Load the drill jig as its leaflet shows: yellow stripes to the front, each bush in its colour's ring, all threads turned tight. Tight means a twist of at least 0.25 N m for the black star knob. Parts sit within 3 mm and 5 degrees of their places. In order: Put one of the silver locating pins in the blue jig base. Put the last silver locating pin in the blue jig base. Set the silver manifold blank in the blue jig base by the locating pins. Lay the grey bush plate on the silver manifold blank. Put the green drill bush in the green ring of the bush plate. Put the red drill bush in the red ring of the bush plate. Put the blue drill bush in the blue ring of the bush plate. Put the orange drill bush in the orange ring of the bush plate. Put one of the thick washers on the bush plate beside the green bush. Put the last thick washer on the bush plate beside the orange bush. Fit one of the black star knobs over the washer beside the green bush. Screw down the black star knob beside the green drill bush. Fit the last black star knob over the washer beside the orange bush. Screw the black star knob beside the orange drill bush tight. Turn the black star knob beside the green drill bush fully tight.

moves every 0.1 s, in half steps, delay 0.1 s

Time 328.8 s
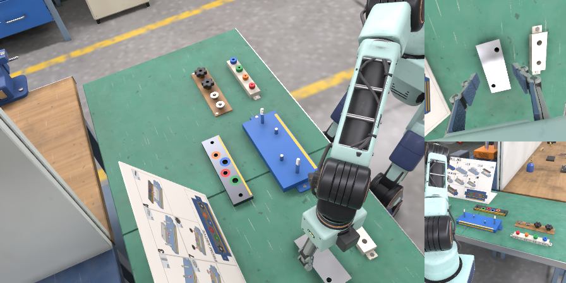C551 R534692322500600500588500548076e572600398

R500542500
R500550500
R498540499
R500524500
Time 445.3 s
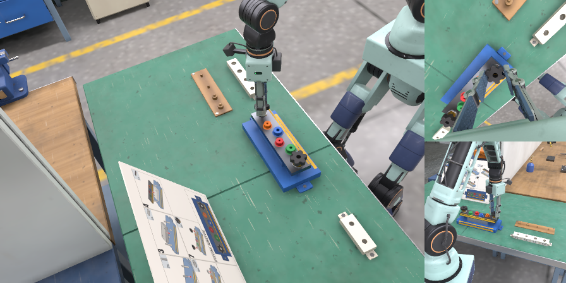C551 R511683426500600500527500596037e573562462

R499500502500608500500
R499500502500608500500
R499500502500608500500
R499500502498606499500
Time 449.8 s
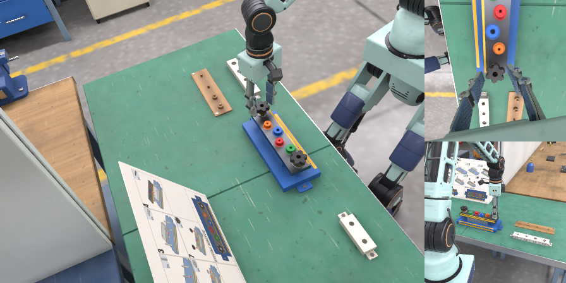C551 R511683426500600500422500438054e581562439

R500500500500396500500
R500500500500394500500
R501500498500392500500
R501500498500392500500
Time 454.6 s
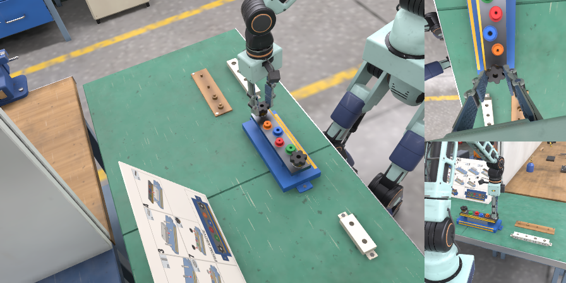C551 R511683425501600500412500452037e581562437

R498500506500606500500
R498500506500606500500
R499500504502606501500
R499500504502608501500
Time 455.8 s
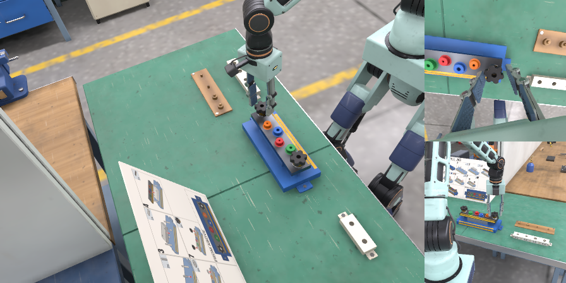C551 R511683426500600500429500570054e584564428

hold
R500500500
R500500500500492500500
R500500500500454500500
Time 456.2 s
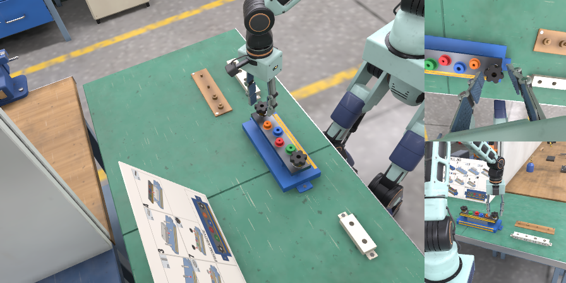C551 R511683426500600500428500570054e584564429

R500500500500414500500
R500500500500398500500
R500500500500394500500
R500500500500396500500
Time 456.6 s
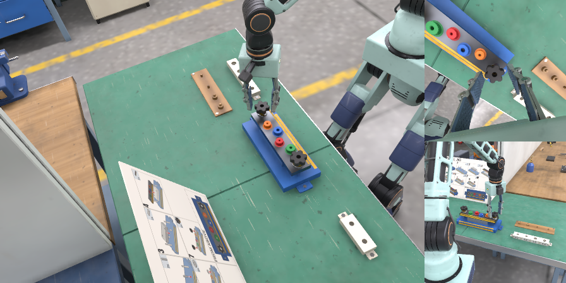C551 R511683426500600500401500514054e583563433

R500500500500396500500
R501500498500394500500
R500500500500396500500
R500500500500394500500
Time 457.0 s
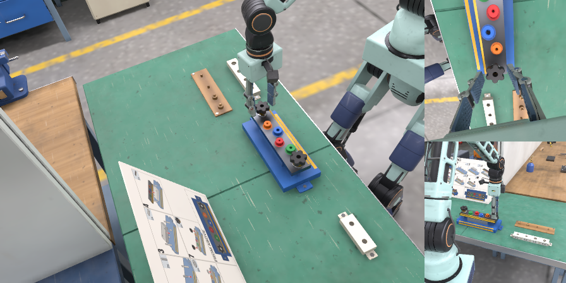C551 R511683426500600500421500438054e581562438

R500500500500396500500
R500500500500394500500
R500500500500396500500
R500500500500394500500
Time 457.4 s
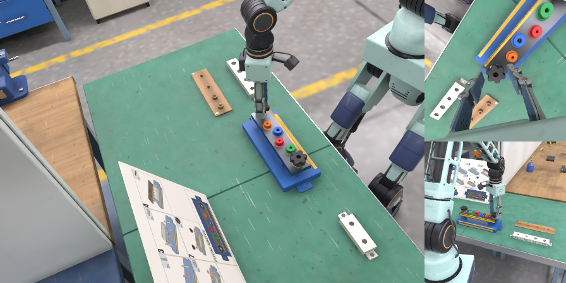C551 R511683426500600500490500401054e579561443

R500500500500396500500
R500500500500396500500
R500500500500396500500
R500500500500394500500
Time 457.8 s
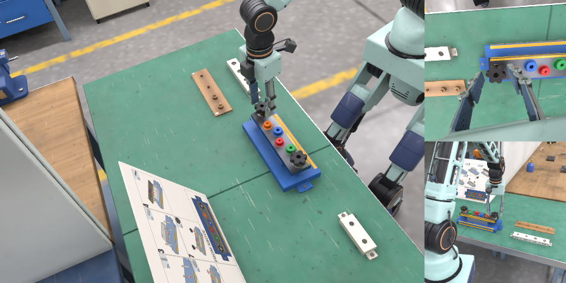C551 R511683426500600500564500424054e578561448

R500500500500394500500
R500500500500396500500
R500500500500394500500
R500500500500394500500
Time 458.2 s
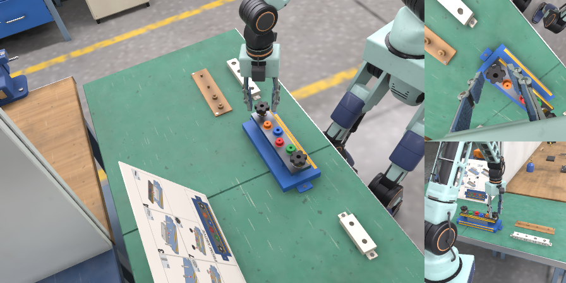C551 R511683426500600500599500484054e576561453

R500500500500396500500
R500500500500396500500
R500500500500396500500
R501500498500396500500
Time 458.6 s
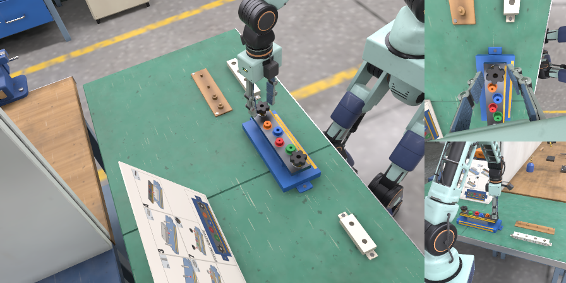C551 R511683426500600500573500568054e574562458

R501500498500404500500
R500500500498440499500
R500500500498480499500
hold
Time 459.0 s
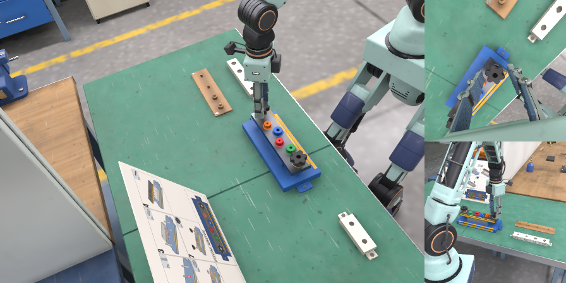C551 R511683426500600500525500597054e572563462

hold
R499502502500500500460
R499500502500500500460
R500500500500500500460
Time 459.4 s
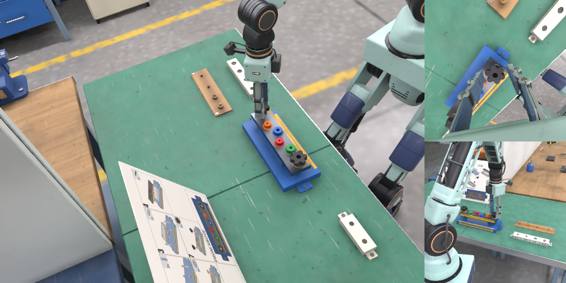C551 R511683426500600500525500597050e572563462

R500500500500500500460
R502500501500500500490
R502500501500500500490
R502500501500508500490
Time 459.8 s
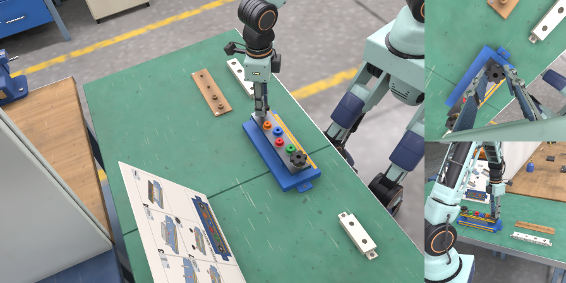C551 R511683426500600499525500597037e572563462

R502500501500544500500
R502500501500584500500
R502500501500604500500
R500500500500606500500
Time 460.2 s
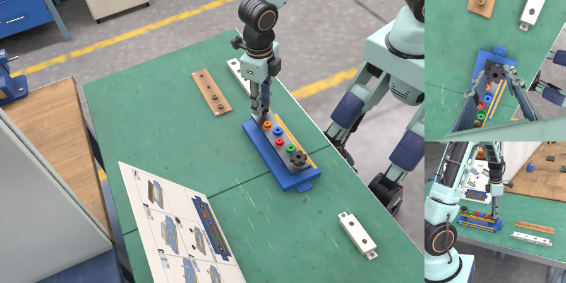C551 R511683426500600499563501577037e573562460

R500500500500604500500
R500500500501606498500
R500500500501606498500
R500500500501606498500
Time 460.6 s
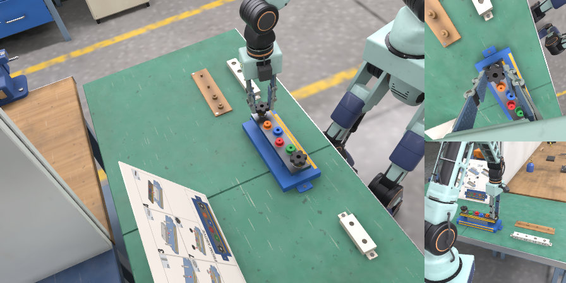C551 R511683426500600500600501508037e575561455

R500500500501604498500
R498500501501606498500
R498500501499606498500
R498500501498606499500
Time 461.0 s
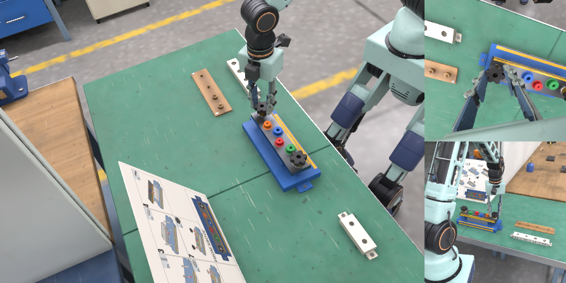C551 R511683426499600500575500434037e577561450

R498500501498606499500
R498500501498606499500
R498500501498608499500
R497500503498606499500
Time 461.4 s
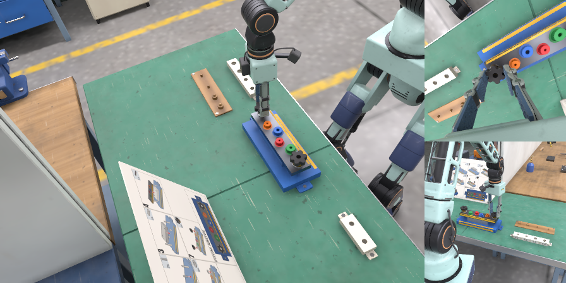C551 R511683425500600500505500400037e579561445

R497500503498606499500
R497500503498604499500
R497500503498604501500
R497500503499608502500
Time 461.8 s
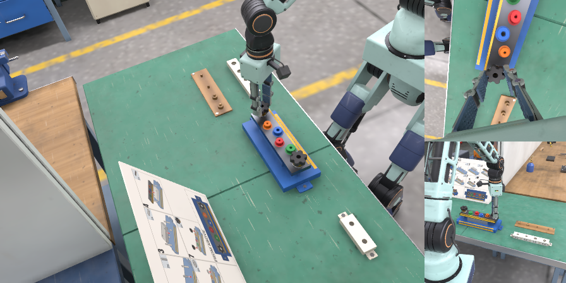C551 R511683425500600500431500427037e580562440

R498500506499606502500
R498500506499604502500
R498500506499606502500
R498500506500606500500
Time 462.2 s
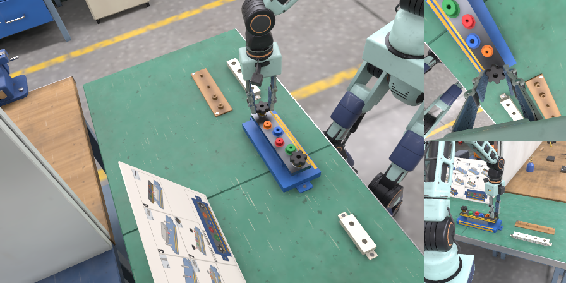C551 R511683425500600500400500498037e582563434

R498500506500608500500
R498500506502598501500
R499500504502562501500
R499500504502522501500
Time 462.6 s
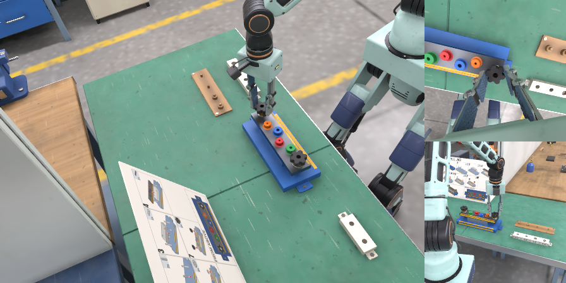C551 R511684425500600499425501566037e583564429

hold
hold
R499500504502498501517
hold
hold
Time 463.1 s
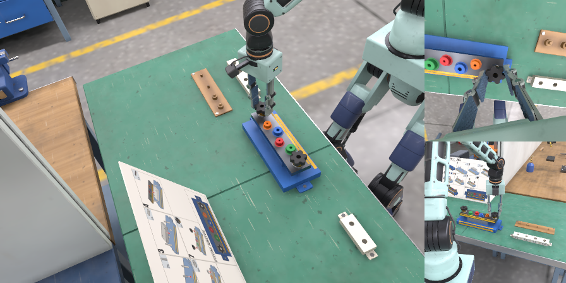C551 R511684425500600499428501570037e584565428

R502500501500500500500
hold
hold
hold
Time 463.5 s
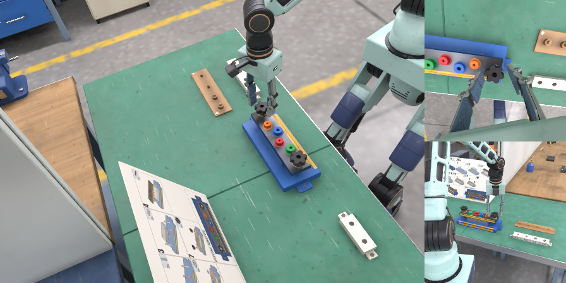C551 R511683426500600500428500570054e584564428

hold
R500500500500474500500
R500500500500432500500
R499500502500404500500
R499500502500396500500
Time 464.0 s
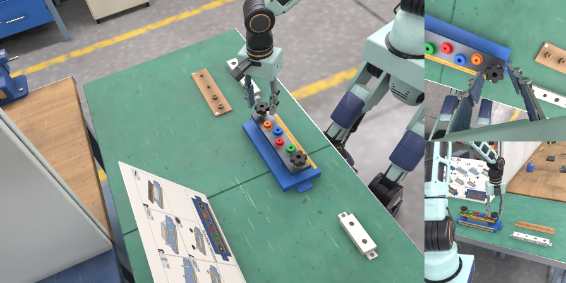C551 R511683426500600500414500551054e583564430

R500500500500394500500
R500500500500394500500
R500500500500394500500
R500500500500396500500
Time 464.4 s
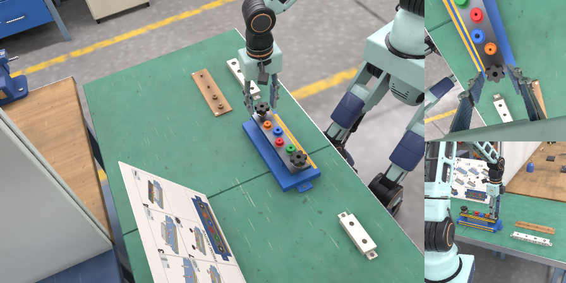C551 R511684426500600500407500463054e581562436

R500500500500396500500
R500500500500396500500
R500500500500396500500
R501500498500394500500
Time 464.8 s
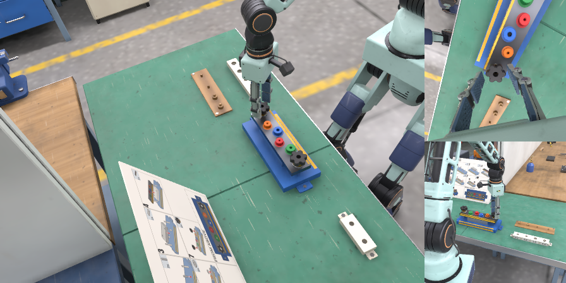C551 R511683426500600500461500408054e580561441

R500500500500394500500
R500500500500394500500
R500500500500396500500
R500500500500396500500
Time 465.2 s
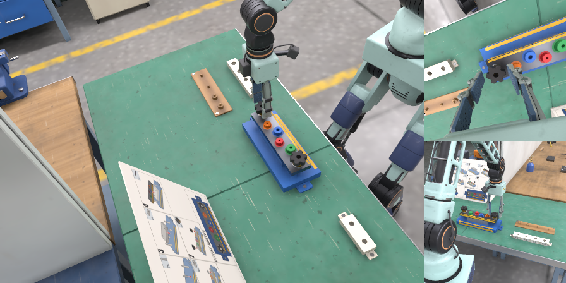C551 R511684426500600500541500409054e578561446

R500500500500396500500
R500500500500394500500
R500500500500396500500
R500500500500394500500
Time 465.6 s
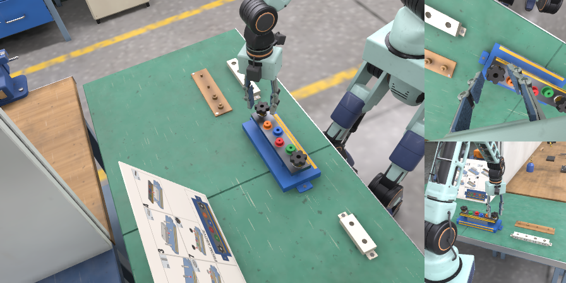C551 R511683426500600500594500465054e577561451

R500500500500394500500
R500500500500394500500
R500500500500394500500
R500500500500394500500
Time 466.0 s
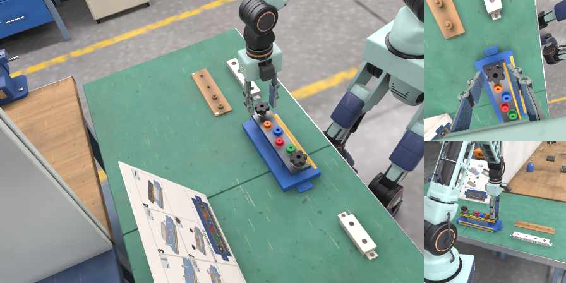C551 R511683426500600500594500534054e575562456

R500500500500394500500
R500500500500396500500
R500500500500420500500
R500500500498462499500
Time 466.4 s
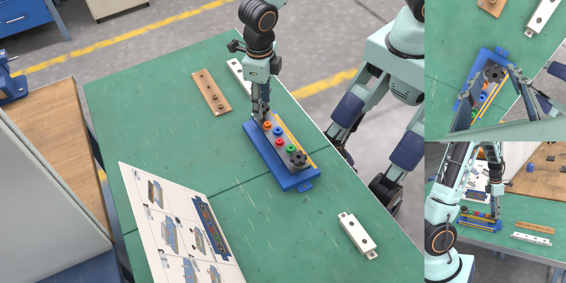C551 R511683426500600500533500595054e573563461

hold
hold
R501500498500502500460
R500500500500502500460
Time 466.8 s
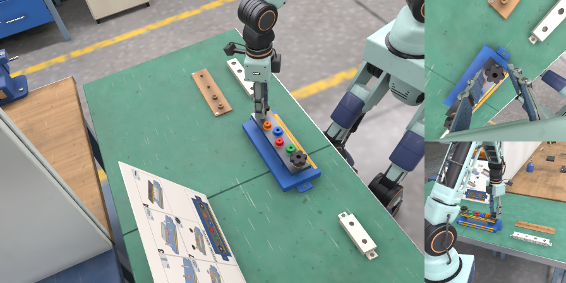C551 R511683426500600500524500597054e572563462

R500500500500500500460
R500500500500500500460
R502500501500500500461
hold
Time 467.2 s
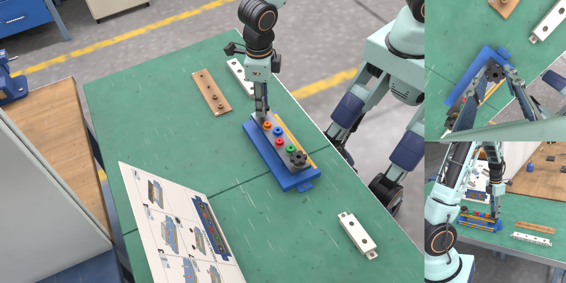C551 R511683426500600499524501597038e572563462

R502500501500508500500
R501500502500546500500
R501502502500584500500
R500502500500602500500
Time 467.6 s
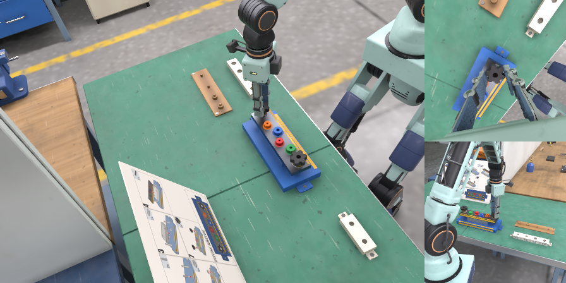C551 R511683426500600499538501592037e573562461

R500502500500606500500
R500502500501606498500
R499502502501606498500
R499502502501606498500
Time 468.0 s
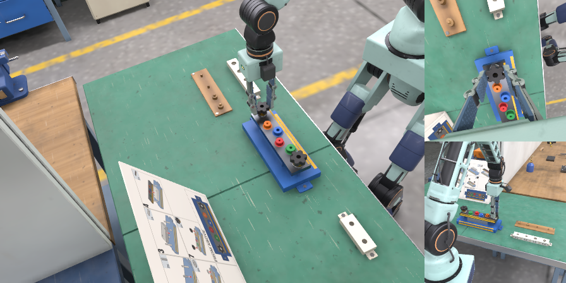C551 R511683426500600499596501529037e575561456

R499502502501606498500
R499502502501606498500
R499502502501606498500
R498502501501606498500
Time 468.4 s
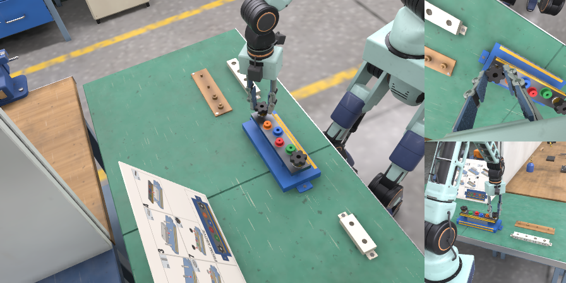C551 R511683426499600500587500451037e577561451

R498502501499606498500
R498502501499606498500
R498500501498606499500
R498500501498606499500
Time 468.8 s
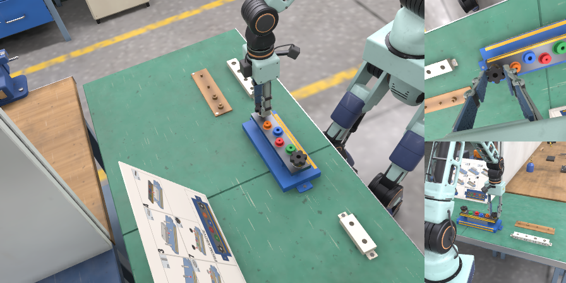C551 R511684425500600500524500403037e578561446

R497500503498606499500
R497500503498608499500
R497500503498606499500
R497500503498606499500
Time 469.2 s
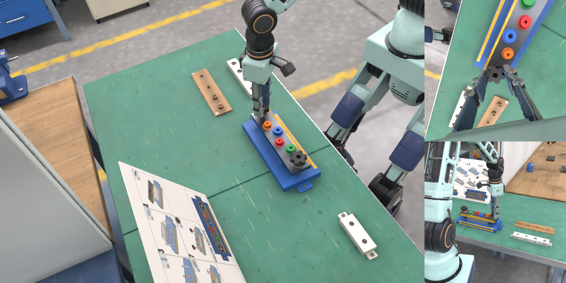C551 R511684425500600500446500416037e580562441

R499500504500602500500
R499500504499586502500
R499500504499564502500e502500494
R499500504499554502500
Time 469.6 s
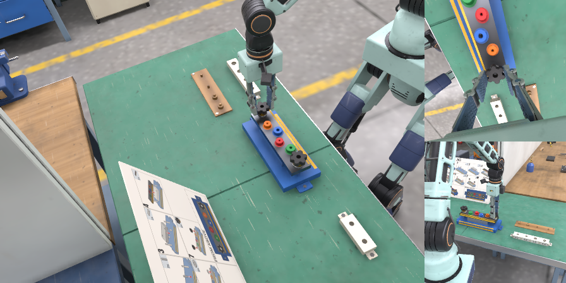C551 R511684425500600500405500469037e581562436

R499500504499552502500
R499500504499552502500
R499500504499554502500
R499500504500554500500
